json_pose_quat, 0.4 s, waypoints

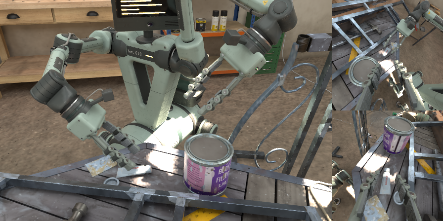R 541 312 59, -34 59 -73, 87 49 0, 48. L 422 431 200, 47 -47 -75, -21 -88 43, 38. Camera 909 682 505, -70 -49 -52, -58 82 0
{"right": {"position": [0.541, 0.312, 0.059], "rotation": [0.317, -0.470, -0.803, -0.183], "gripper": 0.048}, "left": {"position": [0.422, 0.431, 0.200], "rotation": [0.241, 0.933, -0.045, 0.263], "gripper": 0.038}}

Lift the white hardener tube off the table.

{"right": {"position": [0.537, 0.319, 0.022], "rotation": [0.315, -0.468, -0.804, -0.186]}, "left": {"position": [0.423, 0.431, 0.200]}}
